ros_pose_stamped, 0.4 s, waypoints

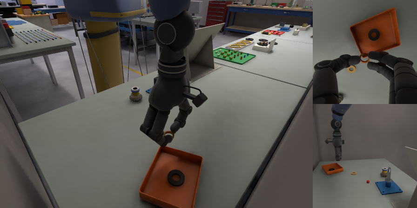R 675 -813 100, 1 0 -100, -39 -92 0, 17, tips 0 -23 159, 15 17 161, -15 17 161. Base. Camera 772 -1141 425, -31 77 -55, 93 38 0
pose: {position: {x: 0.6753, y: -0.8126, z: 0.1001}, orientation: {x: 0.980, y: -0.201, z: 0.004, w: 0.001}}
gripper: {position: 0.0174}
thumb: {thumb_x: 0.0000, thumb_y: -0.0228, thumb_z: 0.1592}
index: {index_x: 0.0152, index_y: 0.0172, index_z: 0.1606}
middle: {middle_x: -0.0152, middle_y: 0.0170, middle_z: 0.1605}
base: {forward: 0.0000, left: 0.0000, turn_left: 0.000}

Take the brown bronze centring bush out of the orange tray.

pose: {position: {x: 0.5976, y: -0.7128, z: 0.0769}, orientation: {x: 0.999, y: -0.054, z: 0.000, w: -0.001}}
gripper: {position: 0.0026}
thumb: {thumb_x: 0.0000, thumb_y: -0.0178, thumb_z: 0.1569}
index: {index_x: 0.0152, index_y: 0.0124, index_z: 0.1583}
middle: {middle_x: -0.0152, middle_y: 0.0137, middle_z: 0.1592}
base: {forward: 0.0000, left: -0.0001, turn_left: 0.000}
